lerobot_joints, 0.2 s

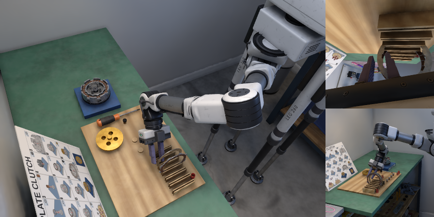R joints -36 111 119 120 104 94 3, 685 49 82, 19 67 -72, -97 0 -26, 25. Torso joints 673. Base. Camera 932 410 933, -35 -52 -78, -87 49 7
{"j1.pos": -36.5, "j2.pos": 111.3, "j3.pos": 119.5, "j4.pos": 119.6, "j5.pos": 104.5, "j6.pos": 93.9, "j7.pos": 3.1, "grip.pos": 22, "t1.pos": 673.2, "forward.pos": 0.0, "left.pos": 0.0, "turn_left.pos": 0.0}

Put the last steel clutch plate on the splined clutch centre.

{"j1.pos": -36.5, "j2.pos": 111.3, "j3.pos": 119.5, "j4.pos": 119.6, "j5.pos": 104.5, "j6.pos": 93.9, "j7.pos": 3.1, "grip.pos": 0, "t1.pos": 673.2, "forward.pos": -0.1, "left.pos": 0.2, "turn_left.pos": 0.0}
